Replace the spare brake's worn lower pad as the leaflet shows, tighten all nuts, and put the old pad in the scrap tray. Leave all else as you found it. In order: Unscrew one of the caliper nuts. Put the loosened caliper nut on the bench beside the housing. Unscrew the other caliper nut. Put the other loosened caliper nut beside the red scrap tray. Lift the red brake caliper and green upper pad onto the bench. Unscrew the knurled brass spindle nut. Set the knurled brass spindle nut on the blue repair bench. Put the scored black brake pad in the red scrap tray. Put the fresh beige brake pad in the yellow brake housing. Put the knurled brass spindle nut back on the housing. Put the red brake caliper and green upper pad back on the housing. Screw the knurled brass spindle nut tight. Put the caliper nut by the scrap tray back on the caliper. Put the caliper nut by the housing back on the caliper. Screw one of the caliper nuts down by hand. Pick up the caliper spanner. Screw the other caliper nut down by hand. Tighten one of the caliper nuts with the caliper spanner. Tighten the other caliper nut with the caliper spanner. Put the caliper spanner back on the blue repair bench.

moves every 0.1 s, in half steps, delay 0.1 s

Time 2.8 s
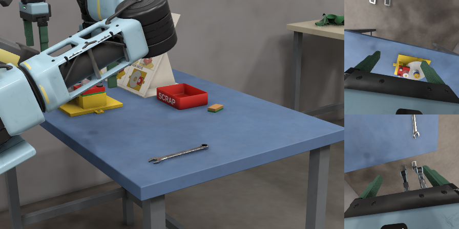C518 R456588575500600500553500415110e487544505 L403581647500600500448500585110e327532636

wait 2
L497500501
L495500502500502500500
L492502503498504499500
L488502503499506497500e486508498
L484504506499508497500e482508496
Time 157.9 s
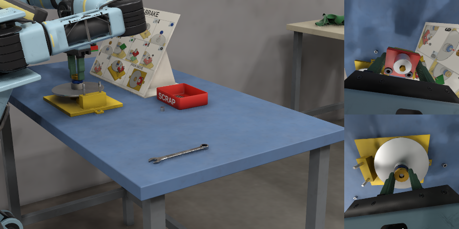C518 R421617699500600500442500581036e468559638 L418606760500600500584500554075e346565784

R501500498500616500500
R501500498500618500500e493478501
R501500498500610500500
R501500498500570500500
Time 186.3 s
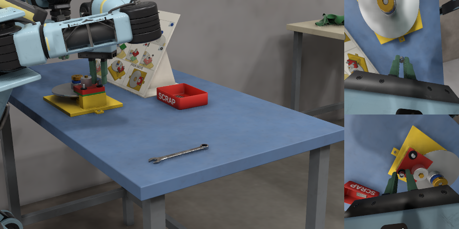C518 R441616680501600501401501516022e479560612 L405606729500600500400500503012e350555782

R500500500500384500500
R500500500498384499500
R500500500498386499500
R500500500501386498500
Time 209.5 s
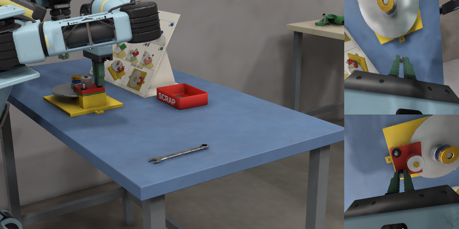C518 R441617680501600501453499588012e478559612 L406606729500600500400500503012e350554782

R500500500500530500500
hold
hold
R500500500500502500524
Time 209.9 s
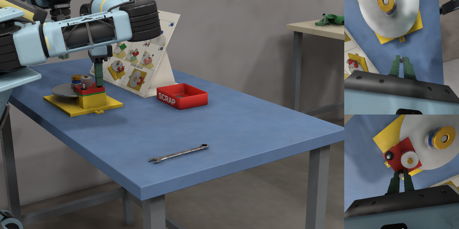C518 R441617680501600501476499597012e478558612 L406606729500600500400500503012e350555782

hold
hold
hold
R500498500
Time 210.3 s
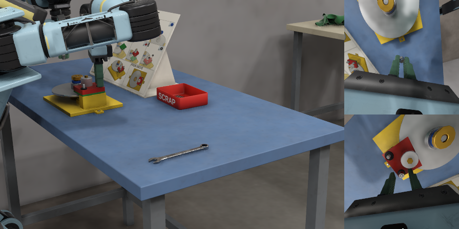C518 R441617680501600501477499597036e478558612 L406606729500600500400500503012e350555782

R500492500
R500482500 L501500498
R500470500 L506500485
R504460495500496500500 L514500469
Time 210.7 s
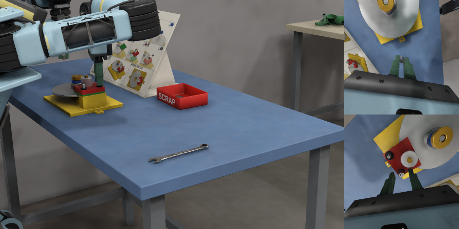C518 R441615680501600501477499597036e478557612 L406606729500600500400500503012e350555782

R520458465500466500500 L522500444
R537464431500434500500 L532500422500498500500
R548478410500420500500e507504394 L538498409e590478454
R551494402500416500500e500512384 L539498406e589476447
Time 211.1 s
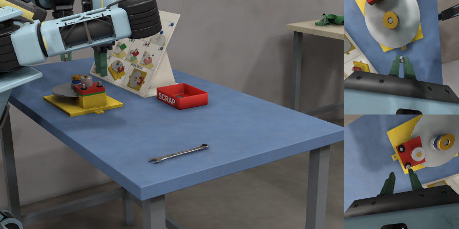C518 R445607673501600501454499589036e479555602 L410606718500600500400500502012e362553777

R551500402498414499500 L539500406
R551502402498416499500 L536502407
R551500404498418499500 L538500409
R550500406498418499500 L537500411498498499500
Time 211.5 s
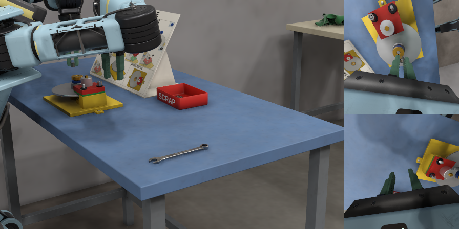C518 R457606651500600501410500545036e478559577 L419606698500600501400500502012e382549764

R549500408498420499500 L533502419
R548500410500422500500 L531504424
R547500412500422500500 L525510439e537494444
R547500412498422499500 L517518455e527500457
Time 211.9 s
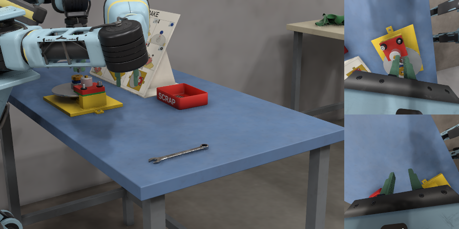C518 R468606631500600501401500487036e470564555 L427606680500600500400500501012e396549750

R547498412498422499500 L509522474
R547498412498422499500 L505520489
R547500412499422497500 L503516499
R548500410499424497500 L499508502
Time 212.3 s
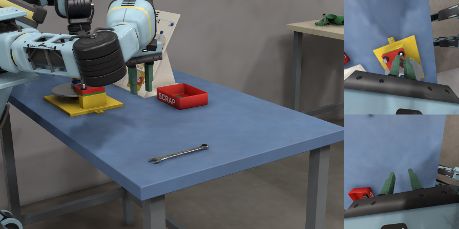C518 R479606612500600501424501435036e459567539 L430611673500600500400500501012e400550744

R548502410498424499500
R547508412498422499500
R546516415500422500500
R542536420500422500500
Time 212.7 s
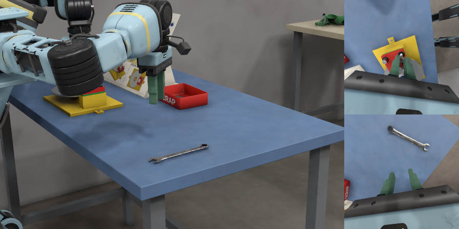C518 R489607593501600501472501404036e448568529 L430612673500600500400500501012e400550744

R538556427498420499500
R527566448498428499500
R515566470498440499500
R506556485499454497500e493510495 Le502500501
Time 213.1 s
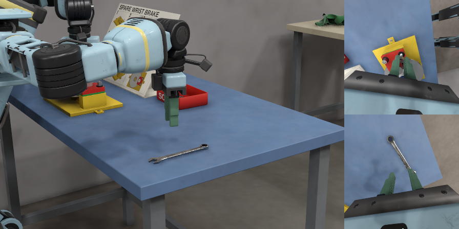C518 R498617578500600501528501404036e442569524 L430612673500600500400500501012e400550744

R502538496501468498500
R502518501501484498500
R500508500
hold
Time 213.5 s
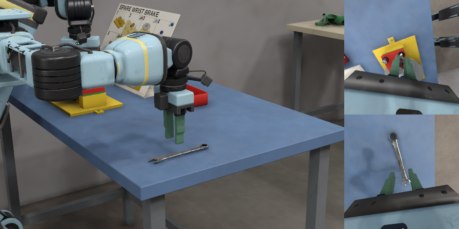C518 R499626576500600501551501414036e441570524 L430611673500600500400500501012e400550744

R500500500500500500500
hold
hold
R500512500500500500496 L501502498502500501500
R500526500 L502506496
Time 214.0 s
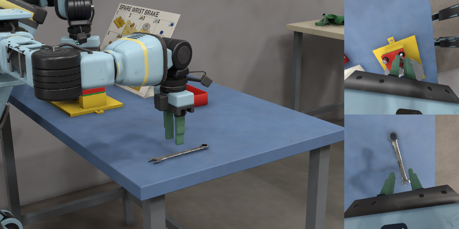C518 R499627576501600501551501414036e441570524 L430612673500600500400500501012e400550744

R501536498 L503512497
R501540498 L501516498
R499532497 L500516500
R499520497 L500516500
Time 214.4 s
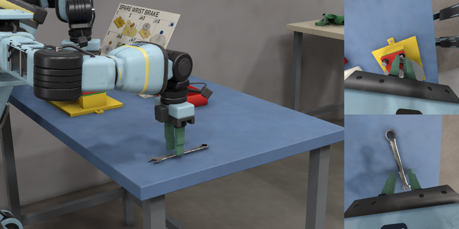C518 R499634575500600501551500414032e441571524 L430614673500600501400500501012e401551743

R501510498
hold
hold
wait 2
R500500500500500500468 L501504498500548500500
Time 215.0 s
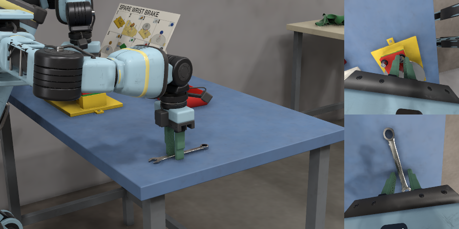C518 R499636575501600501551500414032e441571524 L430616673500600501400500501012e401552743

L501504498500598500500
L501504498500616500500e501514503
L501504498500618500500
L501504498500620500500
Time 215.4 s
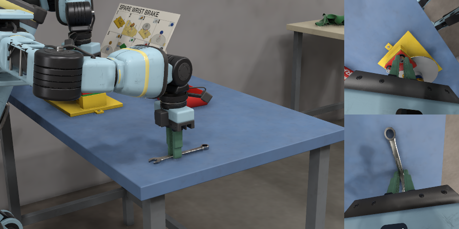C518 R499636575501600501551500414013e441571524 L430616673500600502416499554012e402555743

R500498500 L501504498499618502500
R500482500 L501502498499618502500e501512503
R502462501 L501502498499618502500
R502436501 L501502498500620500500
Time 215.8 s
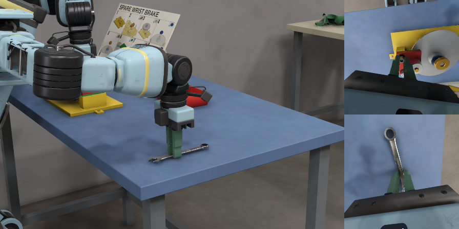C518 R499634575501600501551500414013e441570524 L430616673500600501499499600012e402559744

R500420504500502500500 L501502498500618500500
R491422526500508500500 L501502498499618502500e501514503
R483436554499516502500 L501502498499620502500
R476454575499520502500 L501502498500620500500e502508496
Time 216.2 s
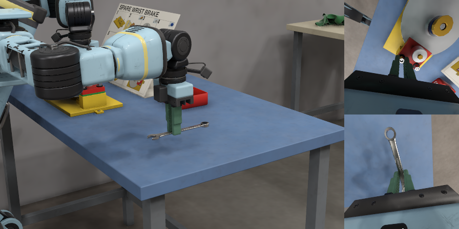C518 R498619578501600501549501413013e441570524 L430616673500600501569499573012e402561744

R473470586500520500500 L501502498500618500500
R471478592500520500500 L501502498499618502500
R469480591501522503500 L501502498499620502500
R473478586502520501500 L501502498500620500500e501510503
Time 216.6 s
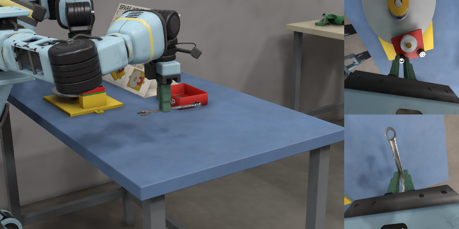C518 R492612595501600500536500407013e451568531 L430616673500600501600500493012e402563744

R476482579500518500500e546490544 L501502498500618500500e502506501
R479484567502514501500 L501502498500618500500
R484484552503512499500 L501502498500618500500
R487492536500508500500 L501502498499618502500e500506500
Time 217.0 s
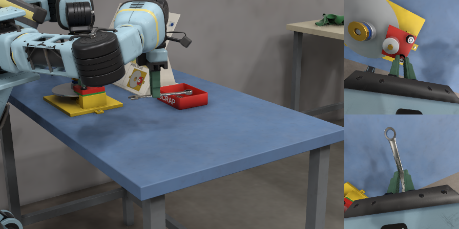C518 R486607614500600501522501402013e462566542 L430616673500600501548501412012e403566744

R492496523500506500500 L501502498499618502500
L501502498500618500500
R501500503 L501502498500618500500
L501502498499618502500e500502500
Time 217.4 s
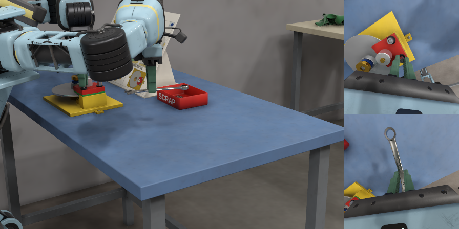C518 R484606618501600501518501402013e464565544 L430616673500600501464501407012e403567744

L501502498499610502500
L501502498500570500500
L501502498500526500500
hold
